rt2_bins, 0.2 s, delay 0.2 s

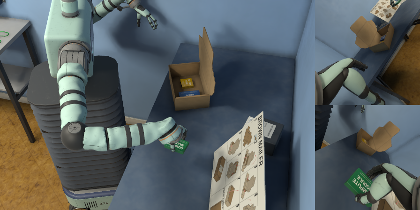R 390 -444 124, 0 -1 -100, 57 82 -1, 49, tips 13 8 105, 18 69 105, 3 70 105. L 340 332 151, 11 -7 -99, -81 58 -13, 81, tips 13 10 103, 18 -88 105, 4 -89 106. Base. Camera 276 -1290 1173, 4 71 -70, 99 -10 -4

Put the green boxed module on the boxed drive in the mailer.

0 139 163 128 127 128 142 147 128 128 128 128 128 128 128 128 128 128 128 128 128 128 128 0 128 128 128 128 128 128 128 128 128 128 128 128
